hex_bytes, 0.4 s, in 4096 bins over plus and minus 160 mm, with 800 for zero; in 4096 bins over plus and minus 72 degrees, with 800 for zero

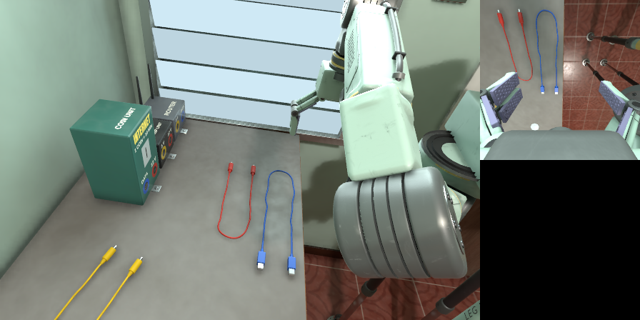R 206 353 505, -2 100 -2, 99 2 -14, 120. Base. Camera 597, 5 65 75, 100 -8 0

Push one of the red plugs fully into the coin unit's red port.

8008008008008008000018F8536736
